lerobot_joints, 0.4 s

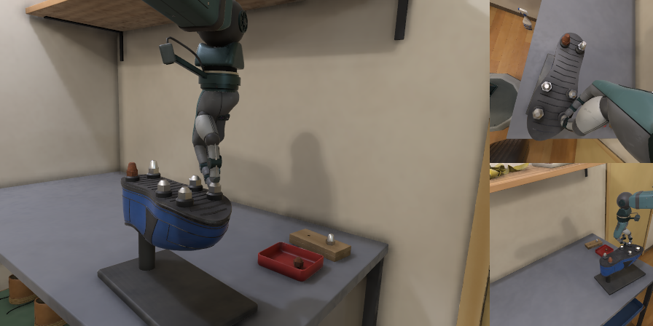R joints -38 19 80 82 -40, 433 277 212, -13 -59 -80, 17 78 -60, 0, tips 16 36 123, 16 58 125, 7 44 71. Torso joints 468. Base. Camera 209 -186 328, 51 84 -17, 86 -51 4
{"j1.pos": -37.8, "j2.pos": 18.7, "j3.pos": 79.6, "j4.pos": 82.0, "j5.pos": -40.0, "grip.pos": 0, "thumb_x.pos": 15.6, "thumb_y.pos": 36.0, "thumb_z.pos": 123.4, "index_x.pos": 15.9, "index_y.pos": 57.5, "index_z.pos": 125.2, "middle_x.pos": 6.5, "middle_y.pos": 43.9, "middle_z.pos": 70.6, "t1.pos": 467.7, "forward.pos": 0.0, "left.pos": 0.0, "turn_left.pos": 0.0}

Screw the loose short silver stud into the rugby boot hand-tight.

{"j1.pos": -32.8, "j2.pos": 17.8, "j3.pos": 80.9, "j4.pos": 81.3, "j5.pos": 9.7, "grip.pos": 0, "thumb_x.pos": 15.4, "thumb_y.pos": 38.2, "thumb_z.pos": 123.3, "index_x.pos": 16.6, "index_y.pos": 51.5, "index_z.pos": 123.4, "middle_x.pos": 6.5, "middle_y.pos": 43.9, "middle_z.pos": 69.6, "t1.pos": 467.6, "forward.pos": 0.0, "left.pos": 0.0, "turn_left.pos": 0.0}
